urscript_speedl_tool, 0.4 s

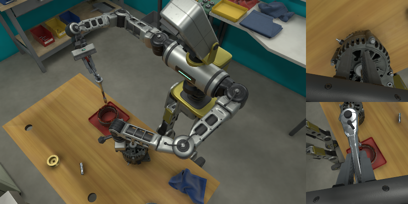R -308 798 762, 35 76 -54, -84 1 -54, 13. L -152 1021 442, 0 100 0, -4 0 100, 20. Base. Camera 1176, 0 82 58, 100 0 0

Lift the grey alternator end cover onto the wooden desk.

speedl(in_tool([0.000, 0.000, 0.000, 0.00, 0.00, 0.00]), a=5) # right
rq_move(255) # right
speedl(in_tool([-0.104, -0.100, -0.003, 0.00, 0.00, 0.00]), a=5) # left
rq_move(209) # left
set_base([0.000, 0.000, 0.000])
